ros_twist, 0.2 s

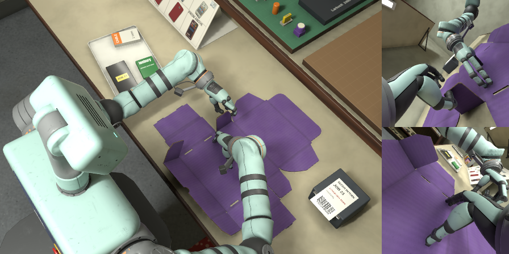R 461 41 13, 1 4 -100, 17 98 4, 81, tips 13 -10 103, 18 89 104, 4 90 105. L 534 114 70, 12 -50 -86, -20 83 -52, 16, tips 15 -21 89, 13 -63 92, 5 -37 62. Base. Camera -35 -470 1312, 31 42 -85, 81 -59 0

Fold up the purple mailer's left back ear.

right_twist: {linear: {x: 0.000, y: 0.000, z: 0.000}, angular: {x: 0.00, y: 0.00, z: 0.00}}
right_gripper: {position: 0.072}
right_thumb: {thumb_x: 0.000, thumb_y: 0.000, thumb_z: 0.000}
right_index: {index_x: 0.000, index_y: 0.000, index_z: 0.000}
right_middle: {middle_x: 0.000, middle_y: 0.000, middle_z: 0.000}
left_twist: {linear: {x: 0.008, y: -0.070, z: -0.015}, angular: {x: 0.16, y: 0.01, z: 0.00}}
left_gripper: {position: 0.022}
left_thumb: {thumb_x: -0.011, thumb_y: 0.019, thumb_z: 0.008}
left_index: {index_x: 0.000, index_y: 0.000, index_z: 0.000}
left_middle: {middle_x: 0.000, middle_y: 0.000, middle_z: 0.000}
cmd_vel: {linear: {x: 0.000, y: 0.000}, angular: {z: 0.00}}
